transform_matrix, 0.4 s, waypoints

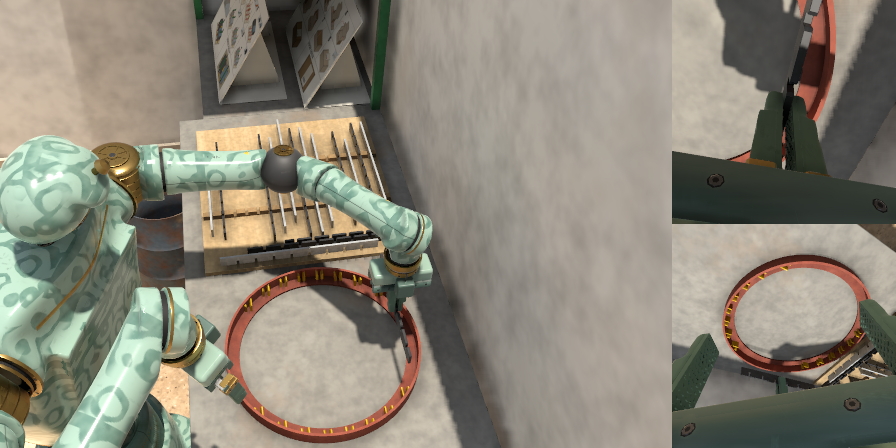R 370 -129 311, 10 26 -96, -89 45 3, 110. L 626 199 99, 0 -2 -100, 94 34 0, 5. Base. Camera 613 -595 1176, -9 67 -74, 98 17 3
right matrix: -0.440 -0.893 0.095 0.370 -0.855 0.449 0.259 -0.129 -0.274 0.033 -0.961 0.311; gripper: 0.110
left matrix: -0.342 0.940 0.003 0.626 0.939 0.342 -0.024 0.199 -0.023 -0.005 -1.000 0.099; gripper: 0.005
base: 0.000 0.000 0.000

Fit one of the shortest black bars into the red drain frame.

right matrix: -0.440 -0.893 0.095 0.369 -0.855 0.449 0.261 -0.129 -0.276 0.033 -0.961 0.311
left matrix: -0.335 0.942 0.012 0.637 0.942 0.335 -0.020 0.177 -0.023 0.004 -1.000 0.068; gripper: 0.000
